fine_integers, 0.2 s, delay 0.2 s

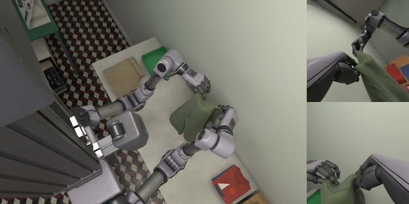R 615 -41 671, 16 66 -73, 95 10 30, 0, tips 13 40 125, 21 51 126, 5 51 126, -11 47 121, -28 48 109. L 605 68 616, 22 -61 -76, -26 72 -65, 0, tips 20 -63 115, 23 -80 129, 5 -49 126, -13 -69 121, -33 -70 110. Base. Camera 130 -190 1641, 23 30 -93, 87 -49 6
61459,-4086,67057,-16752,-20723,-9455,0,1349,4048,12471,2072,5088,12580,500,5071,12571,-1078,4725,12119,-2830,4818,10905,60528,6789,61602,-4865,28014,-10243,0,2035,-6284,11514,2341,-8030,12905,500,-4872,12570,-1279,-6949,12115,-3278,-6957,10976,0,0,0

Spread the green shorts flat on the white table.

61475,-4101,67112,-16749,-20716,-9472,32,2305,8783,9379,1878,2158,11002,500,3607,11726,-1077,4743,12154,-2877,4867,10930,60537,6807,61642,-4861,28022,-10240,0,2105,-8151,10035,2318,-7228,12854,500,-3279,11653,-1273,-6991,12193,-3241,-6968,10973,1,-3,0
